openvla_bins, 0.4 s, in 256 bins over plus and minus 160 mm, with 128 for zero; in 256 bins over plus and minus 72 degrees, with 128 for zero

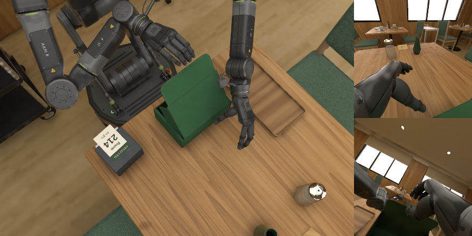R 29 -186 975, 68 62 39, 38 16 -91, 32, tips 15 23 125, 21 70 125, 4 71 125, -12 71 122, -27 72 109. L 175 53 1105, -42 70 58, -63 -68 37, 96, tips 15 12 123, 21 -106 124, 4 -106 125, -12 -107 122, -28 -102 103. Base. Camera 1891, -1 -35 -94

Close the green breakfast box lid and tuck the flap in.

137 147 145 128 128 128 53 128 134 128 128 123 127 128 123 128 128 122 128 128 124 128 124 123 129 128 128 128 255 128 128 128 128 128 128 128 128 128 128 128 128 128 128 128 128 128 128
